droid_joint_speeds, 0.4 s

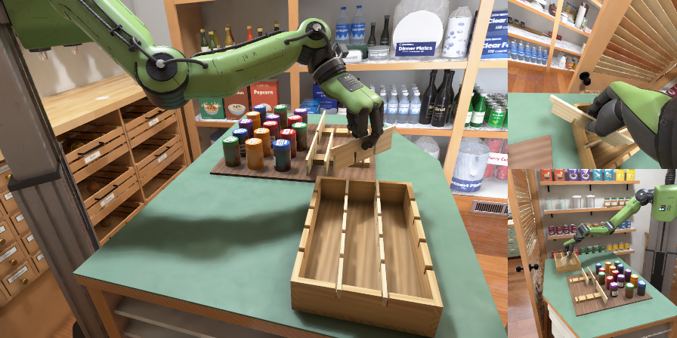R joints 23 41 75 -85 76, 517 -576 1038, 12 -7 -99, 7 -99 8, 0, tips 16 39 124, 24 53 125, 7 53 125, -10 40 61. Torso joints 869. Base. Camera 63 -989 1293, 39 80 -46, 87 -48 -8

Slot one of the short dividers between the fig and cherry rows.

[0.13, 0.11, -0.42, -0.11, 0.41, 1.00, 0.000, 0.000, 0.000, 0.000, 0.000, 0.000, 0.000, 0.000, 0.000, 0.000, 0.000, 0.000, 0.000, 0.000, 0.000, 0.000]
